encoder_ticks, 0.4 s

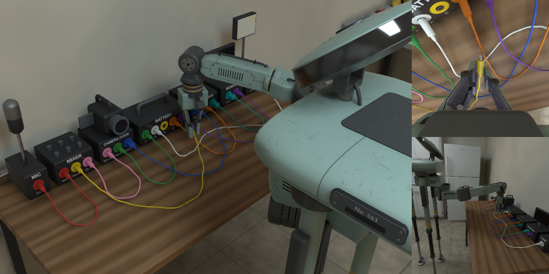R joints 62 102 -84 89 103 -96 51, 752 -155 77, 0 0 -100, -39 -92 0, 12. Torso joints 575. Base. Camera -222 694 905, 61 -57 -55, -68 -73 0
2754,3213,1096,3058,3215,951,2629,12,575,0,0,2048

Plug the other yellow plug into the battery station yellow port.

2639,3190,1073,2913,3177,950,2395,0,575,0,0,2048
